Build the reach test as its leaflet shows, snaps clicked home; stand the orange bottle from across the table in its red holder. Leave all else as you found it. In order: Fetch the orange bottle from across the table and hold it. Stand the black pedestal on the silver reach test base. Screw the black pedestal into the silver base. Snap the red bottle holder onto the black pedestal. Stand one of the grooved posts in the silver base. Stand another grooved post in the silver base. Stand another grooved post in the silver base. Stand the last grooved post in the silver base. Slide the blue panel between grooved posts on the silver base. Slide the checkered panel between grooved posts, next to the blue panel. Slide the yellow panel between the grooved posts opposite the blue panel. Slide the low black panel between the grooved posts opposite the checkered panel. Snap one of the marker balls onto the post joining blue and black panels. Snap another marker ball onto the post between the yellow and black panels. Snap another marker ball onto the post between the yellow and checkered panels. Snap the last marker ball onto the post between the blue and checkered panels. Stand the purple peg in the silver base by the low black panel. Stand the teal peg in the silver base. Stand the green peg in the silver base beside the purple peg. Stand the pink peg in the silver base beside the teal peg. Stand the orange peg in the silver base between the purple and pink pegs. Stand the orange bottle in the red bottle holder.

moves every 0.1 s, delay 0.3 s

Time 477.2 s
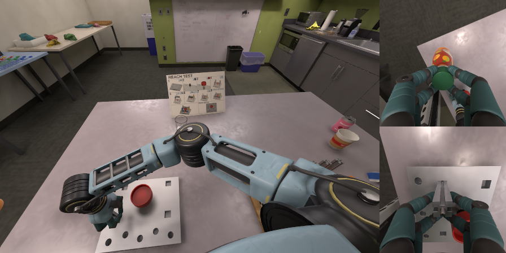C545 R432647278500600501491499600017t519483630i519516631m481506627r481494627e504577302 L347573274500600500528500596016t519516630i519484630m481487630r481512630e378545209

Li505536476m506528483r506471483
R501499500t500506498i500489496m500496498r500504498 Li505536476m506528483r506471483
Rt500501500i500499500m500499500r500501500 Li505536476m506528483r506471483
R501498500t500498500i500502500m500502500r500498500 Li505536476m506528483r506471483
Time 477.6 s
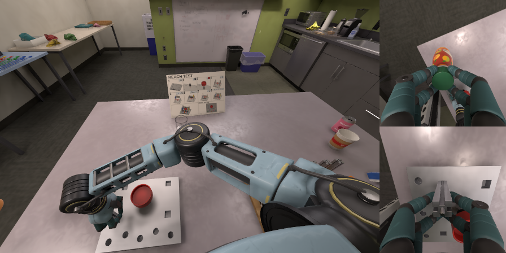C545 R432647277500600501491499600017t519483630i519516631m481506627r481494627e504577302 L347573274500600500528500596016t519516630i519484630m481487630r481512630e378545209

Rt500496500i500504500m500504500r500496500 Li505536476m506528483r506471483
R502494499t500491500i500508500m500512501r500488501 Li505536475m506528483r506471482
R502486499t500492500i500508500m500514502r500486502 Li505536475m506528483r506471482
R503474500t500496500i500505500m500513503r500487503 Li505536476m506528483r506471483
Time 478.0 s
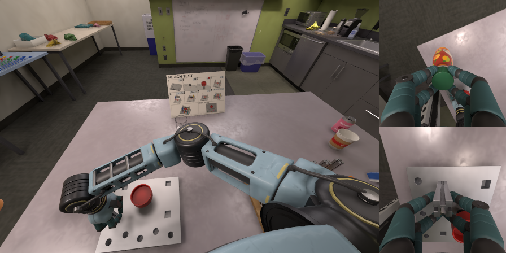C545 R432647278500600501491499600022t519481631i519519631m481508628r481492628e504576302 L347573274500600500528500596016t519516630i519484630m481487630r481512630e378545209

R505462501499501500500m500509502r500491502 Li505536476m506528483r506471483
R513453506499505500500 Li505536476m506528483r506471483
R526451514499512500500m500503501r500497501 Li505536476m506528483r506471483
R539455522500519500500 Li505536476m506528483r506471483
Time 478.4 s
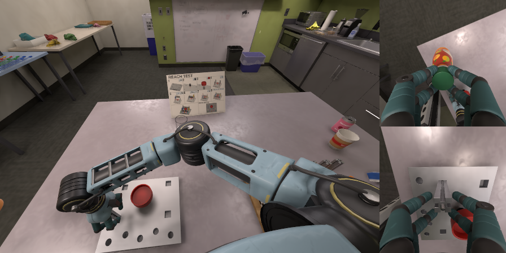C545 R432644277500600501491499600036t519473631i519526631m481520629r481480629e504575303 L347573274500600500528500596016t519516630i519484630m481487630r481512630e378545209

R550465527500524500500 Li505536476m506528483r506471483
R555475529500526499500m500501500r500499500 Li505536475m506528483r506471482
R558482529500527499500 Li505536475m506528483r506471482
R559488529500527499500 Li505536476m506528483r506471483
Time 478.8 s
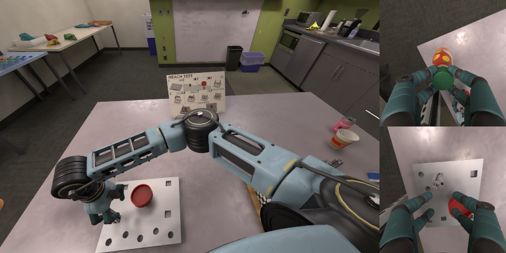C545 R438630281499600500500500600037t519473631i519526631m481525631r481475631e510569310 L347573274500600500528500596016t519516630i519484630m481487630r481512630e378545209

R559492528500528499500 Li505536476m506528483r506471483
R559495528499528499500 Li505536476m506528483r506471483
R560497527499528499500 Li505536476m506528483r506471483
R561498526499528499500 Li505536476m506528483r506471483
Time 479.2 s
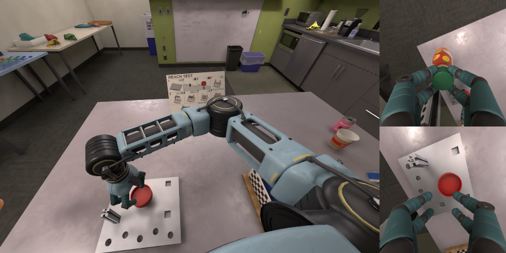C545 R456623291499600501531500595037t519473631i519526631m481526631r481474631e530566321 L347573274500600500528500596016t519516630i519484630m481487630r481512630e378545209

R561498525500528499500 Li505536476m506528483r506471483
R562498524500528499500 Li505536476m506528483r506471483
R562498523500528499500 Li505536476m506528483r506471483
R562498522500528499500 Li505536475m506528483r506471482
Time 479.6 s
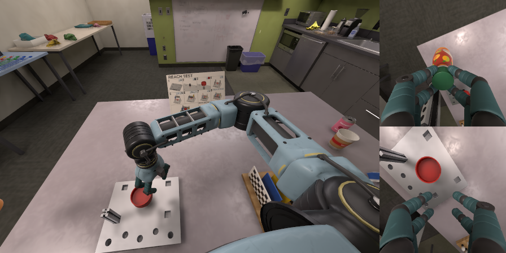C545 R472622299498600500554501584037t519473631i519526631m481526631r481474631e545565324 L347573274500600500528500596016t519516630i519484630m481487630r481512630e378545209

R562498521499528499500 Li505536475m506528483r506471482
R563499520499528499500 Li505536476m506528483r506471483
R563499519499528499500 Li505536476m506528483r506471483
R564499518500528499500 Li505536476m506528483r506471483
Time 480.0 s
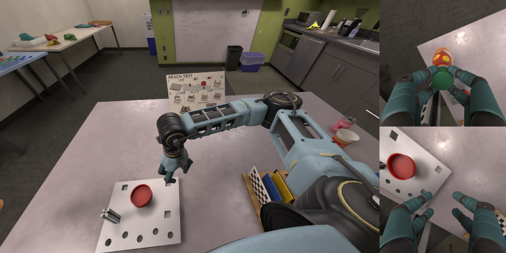C545 R492621307498600501578501562037t519473631i519526631m481526631r481474631e571565322 L346573274500600500528500596016t519516630i519484630m481487630r481512630e378545209

R564498517500528499500 Li505536476m506528483r506471483
R564498516500527499500 Li505536476m506528483r506471483
R564499515500527499500 Li505536476m506528483r506471483
R564499514500528499500 Li505536476m506528483r506471483
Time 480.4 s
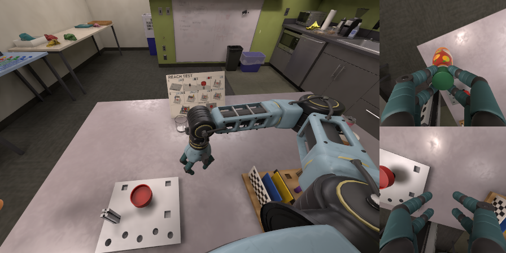C545 R508620313499600500592501540037t519473631i519526631m481526631r481474631e586564315 L346573274500600500528500596016t519516630i519484630m481487630r481512630e378545209

R565499513499528499500 Li505536475m506528483r506471482
R565498512500528499500 Li505536475m506528483r506471482
R565498511500528499500 Li505536476m506528483r506471483
R565498510500527499500 Li505536476m506528483r506471483
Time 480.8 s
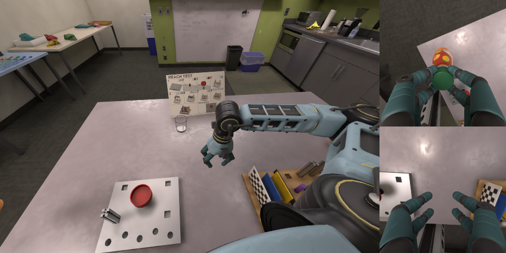C545 R529620318499600500600501508037t519473631i519526631m481526631r481474631e606560297 L346573274500600500528500596016t519516630i519484630m481487630r481512630e378545209

R565498509500527499500e521493449 Li505536476m506528483r506471483
R565498508500527499500 Li505536476m506528483r506471483
R565498507500528499500 Li505536476m506528483r506471483
R564499506500528500500 Li505536476m506528483r506471483
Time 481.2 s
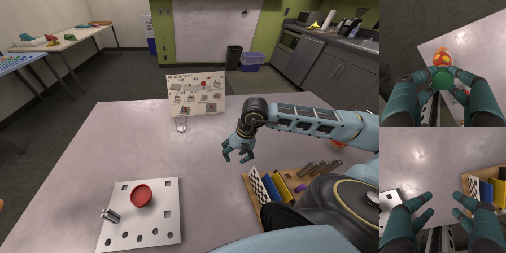C545 R546619322499600500598501483037t519473631i519526631m481526631r481474631e614557284 L346573274500600500528500596016t519516630i519484630m481487630r481512630e377545209

R565499505500528500500 Li505536476m506528483r506471483
R565498504500527499500e504496464 Li505536475m506528483r506471482
R565498503500527499500e502499469 Li505536475m506528483r506471482
R565498502500527499500 Li505536476m506528483r506471483
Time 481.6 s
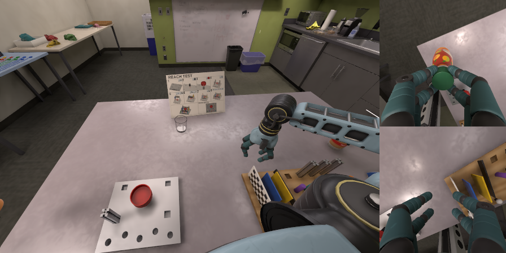C545 R568619325499600500587501451037t519473631i519526631m481526631r481474631e619555266 L346573274500600500528500596016t519516630i519484630m481487630r481512630e377545209

R565498501500527499500 Li505536476m506528483r506471483
R565499500500527499500 Li505536476m506528483r506471483
R565500499500527499500e499498484 Li505536476m506528483r506471483
R565501498500528500500e499499487 Li505536476m506528483r506471483
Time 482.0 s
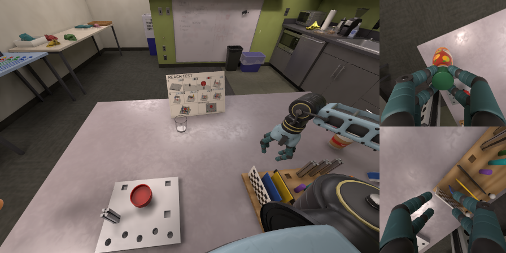C545 R587618326499600500570501428037t519473631i519526631m481526631r481474631e619554256 L346573274500600500528500596016t519516630i519484630m481487630r481512630e377545209

R565503497500528500500e499501489 Li505536476m506528483r506471483
R564505496500527499500e500503494 Li505536476m506528483r506471483
R563508495500526499500 Li505536475m506528483r506471482
R557513495500524499500 Li505536475m506528483r506471482
